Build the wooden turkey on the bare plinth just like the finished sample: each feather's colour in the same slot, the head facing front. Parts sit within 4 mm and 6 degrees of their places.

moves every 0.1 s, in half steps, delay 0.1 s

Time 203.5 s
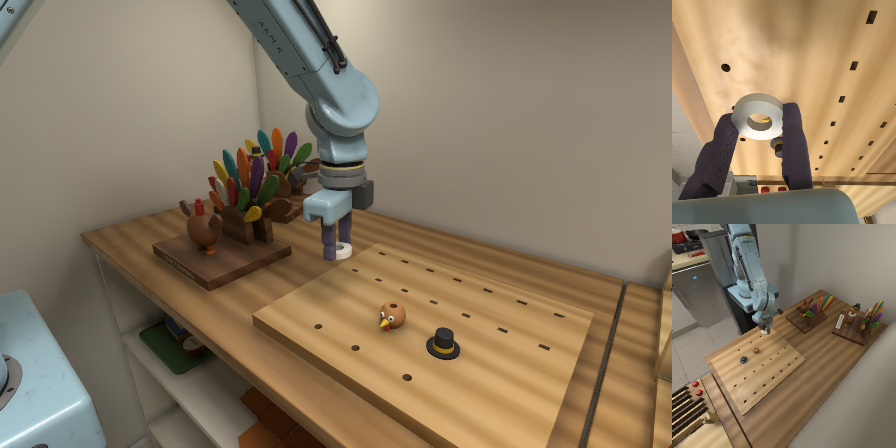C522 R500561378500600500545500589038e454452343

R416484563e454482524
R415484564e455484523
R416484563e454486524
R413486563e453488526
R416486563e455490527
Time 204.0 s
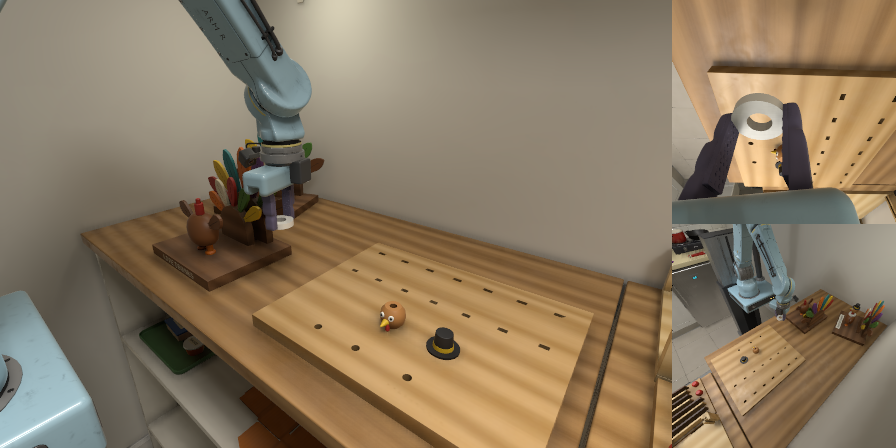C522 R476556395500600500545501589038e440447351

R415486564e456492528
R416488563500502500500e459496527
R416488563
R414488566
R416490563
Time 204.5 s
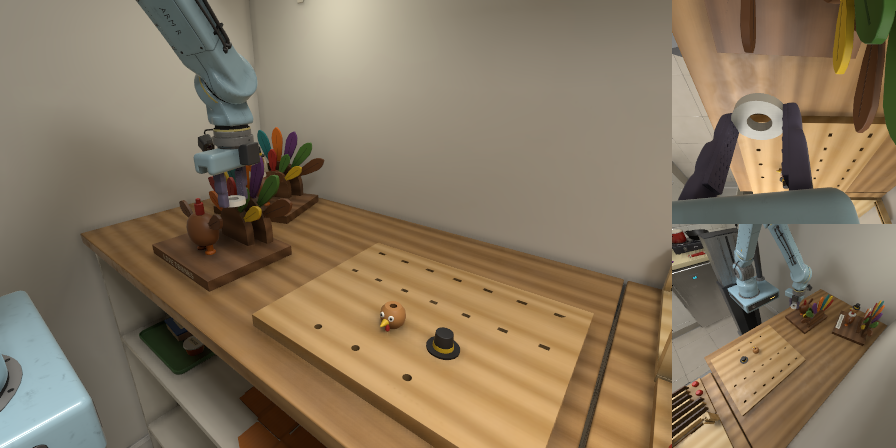C522 R452553413500600499546501589038e428445358

R417494561
R423498558
R443506543
R464514528
R484514512
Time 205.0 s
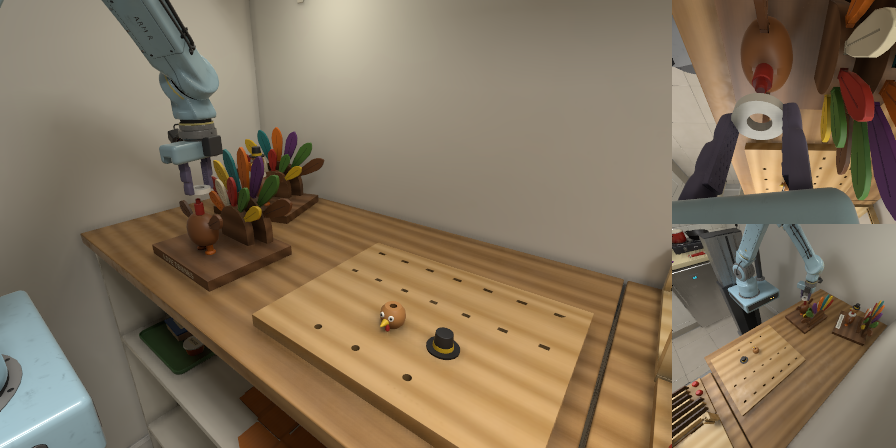C522 R433553427500600499546501589038e418447367

R496512502
hold
R500502500
hold
hold
R500506500
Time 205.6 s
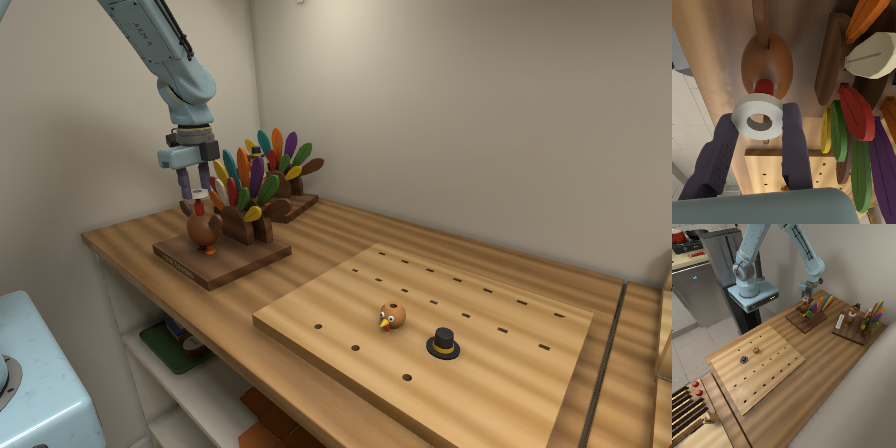C522 R432555428500600499546501589038e418448369

R500514500
R500520500
R499520502
R500522500
R500522500
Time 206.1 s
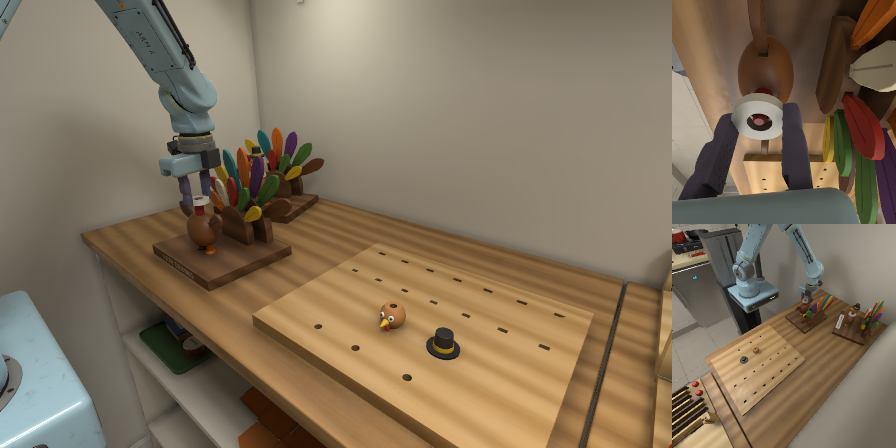C522 R431559428500600499546501589038e419450371

R500524500
R500524500
R500518500
R500510500
hold
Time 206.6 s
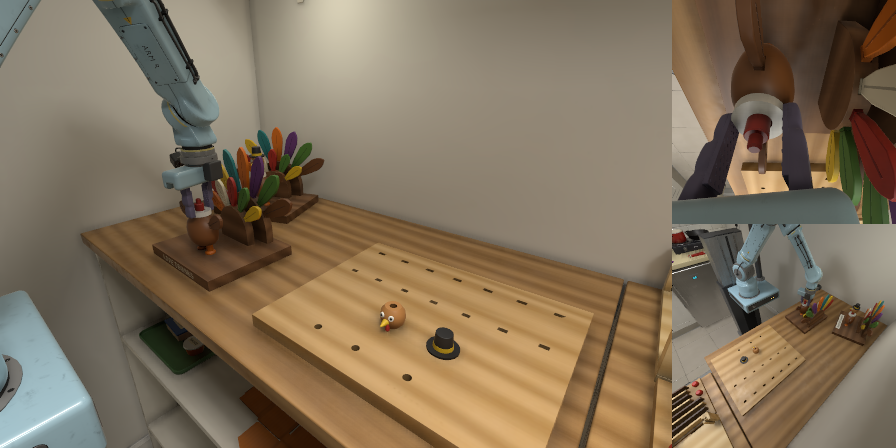C522 R432565428500600499546501589038e419452374

hold
R500502500500500500513
hold
hold
hold
R500492500
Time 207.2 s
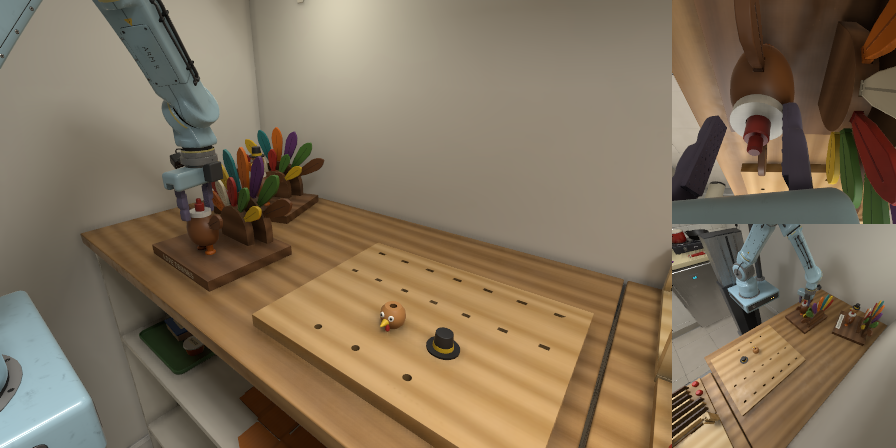C522 R432565428500600499546501589051e420453375

R501478503
R505462503
R507448499e501478470
R522454485500496500500e509478464
R551474462500488500500e524482463
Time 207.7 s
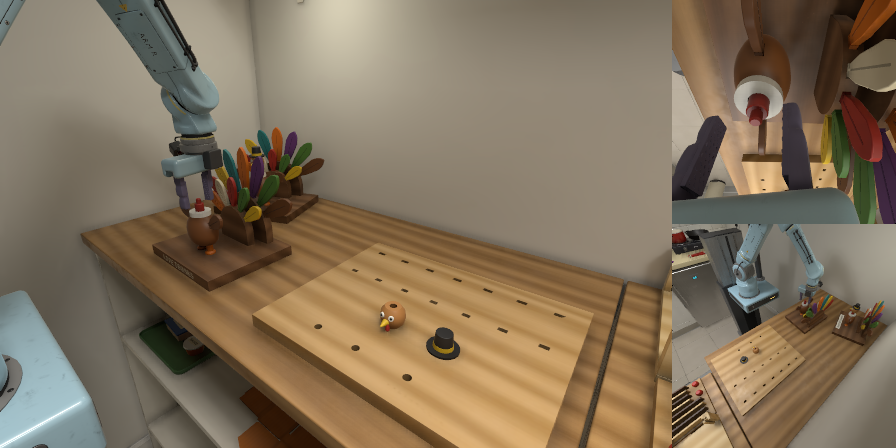C522 R432557428500600499546501589051e419449371

R574490448500480500500e536486461
R582500441500474500500e543490460
R586504434500468500500
R585506436500466500500
R587508437498468499500
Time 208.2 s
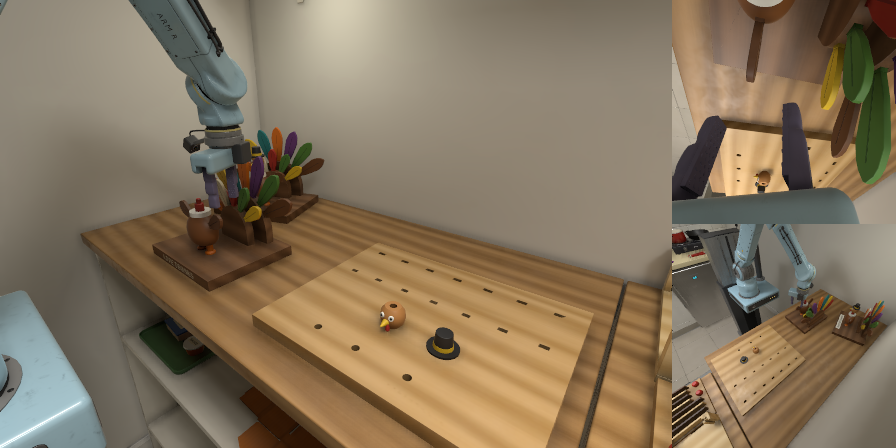C522 R451554414500600500526500597051e429446360

R588510435498468499500
R587510432500466500500
R586510434500468500500
R586512434498468499500
R584514437498468499500e554516457
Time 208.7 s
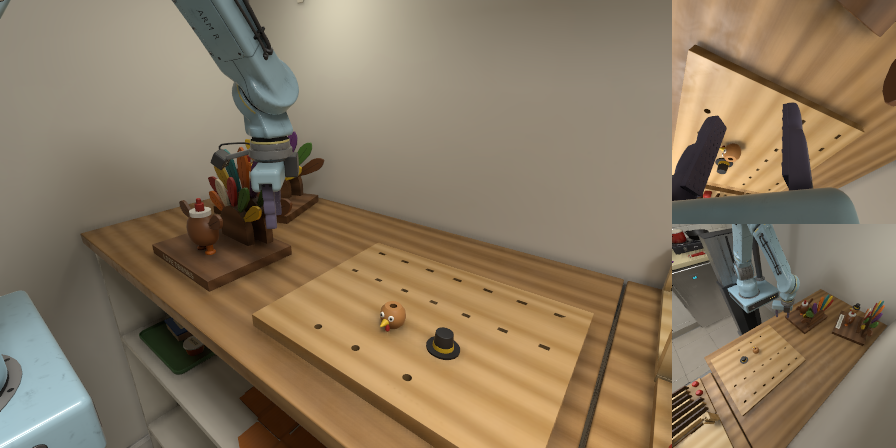C522 R476556396500600500495500600051e442447349

R585514436500468500500e556518454
R586514434500468500500
R585518436500466500500
R584522437500468500500
R581532438498470499500
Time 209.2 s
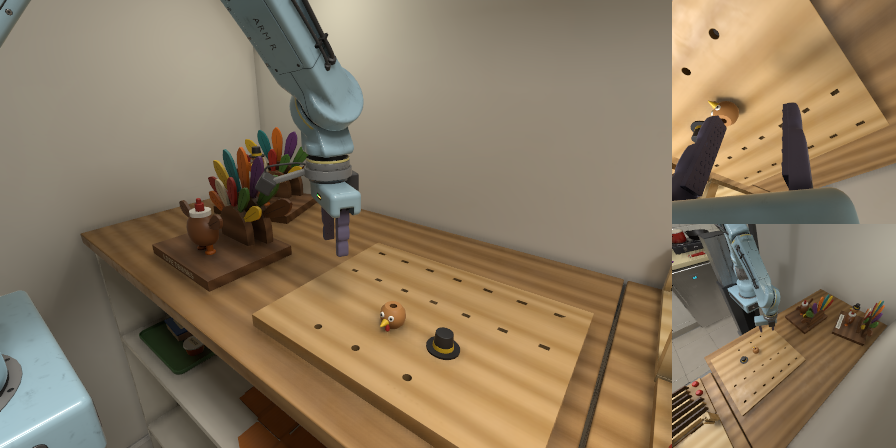C522 R499561379499600500464500593051e457452337

R577544442498470499500
R555548460500478500500
R529548477500490500500
R511538493
R503522499
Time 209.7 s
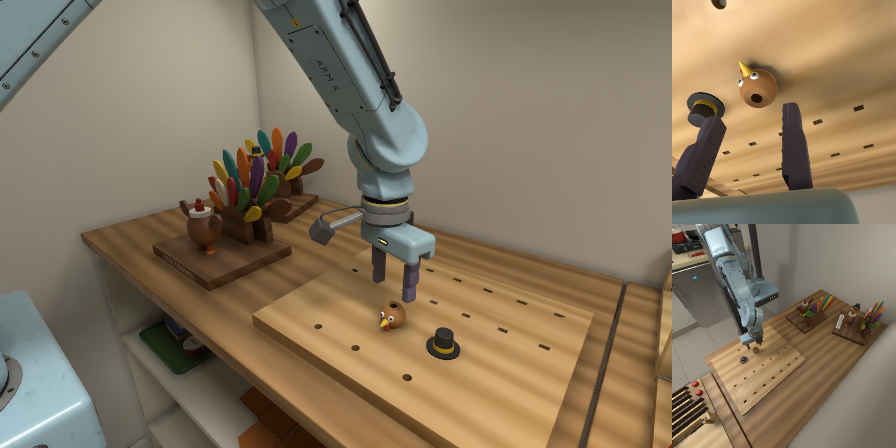C522 R516572366499600500444500583051e470463330

R500510500501500498500
hold
hold
hold
R499512502
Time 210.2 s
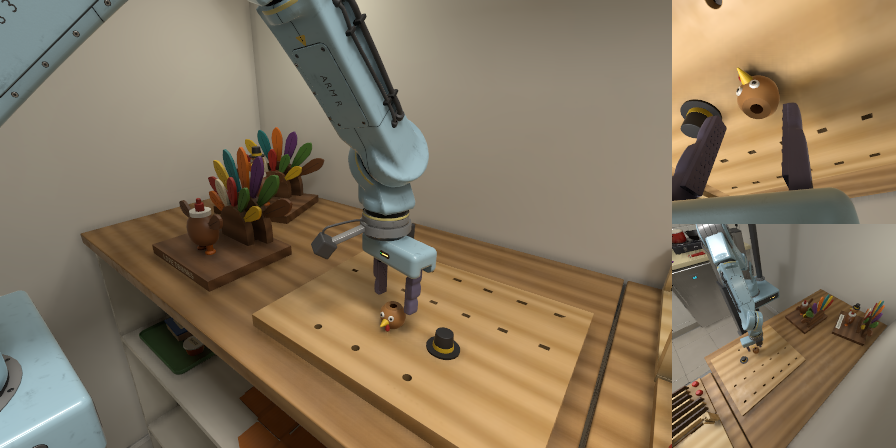C522 R516575366500600500444500583051e472464331

R499526502
R504534498
R507532492
R504524493
R502514497
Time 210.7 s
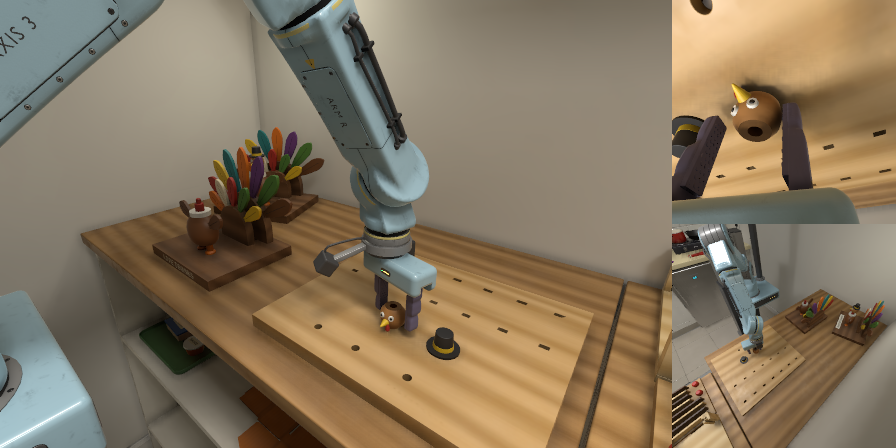C522 R517583365500600500444500583051e475468332

hold
hold
R500500500499500502460
R500500500499500502460
R500500500500500500460
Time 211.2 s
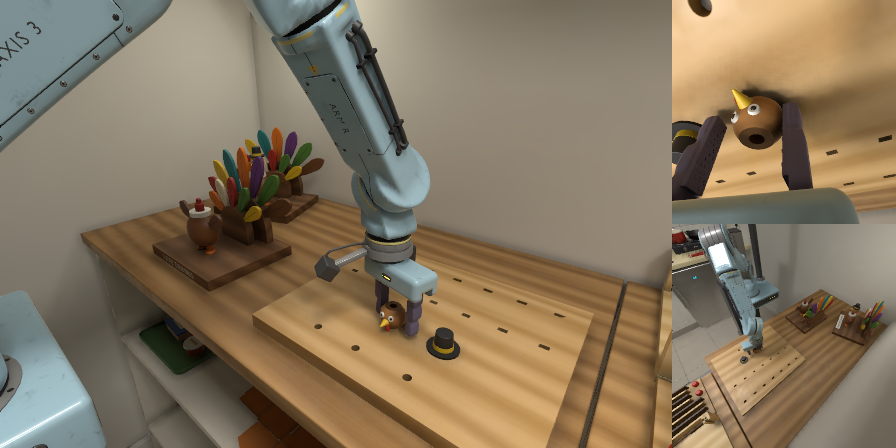C522 R517584365499600500444500583051e476469332

R500500500500500500460
R500500500500500500490
R500500500500500500490
R500500500500500500490
hold
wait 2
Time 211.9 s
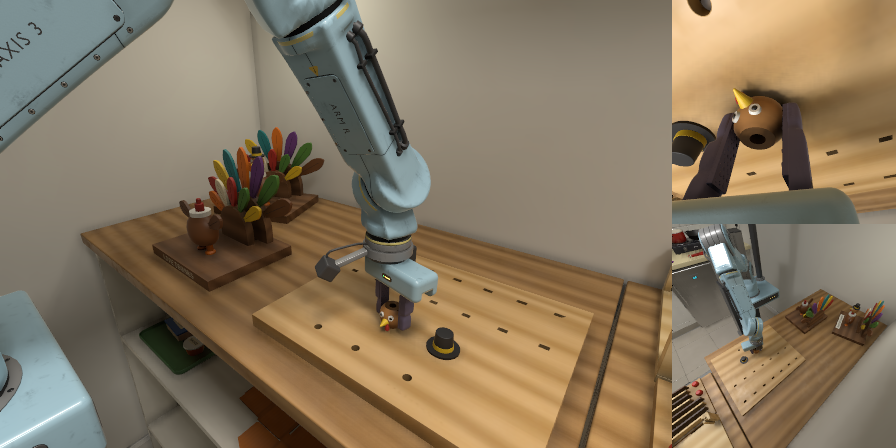C522 R517584365499600500444500583035e476469332

hold
R497484501e495492488
R491470504e485480489
R468460521
R441458542
R423460555500500500500
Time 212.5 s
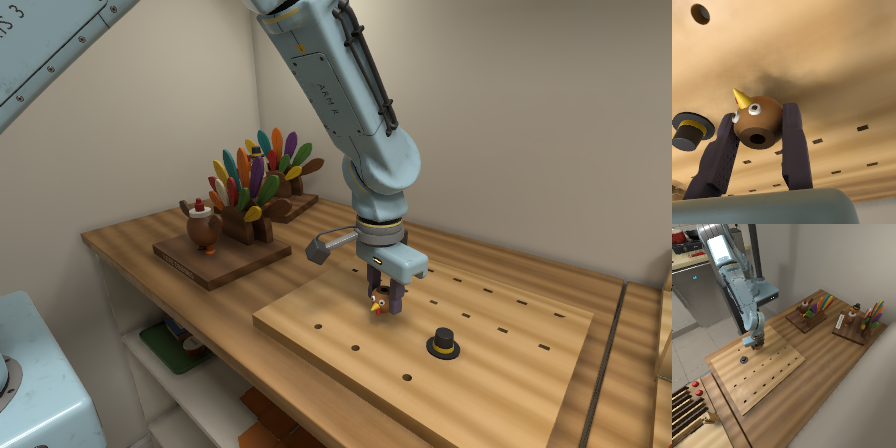C522 R512577368499600500444500583035e472465332

R414462557
R412466562
R413468563500502500500
R413468563
R413470561
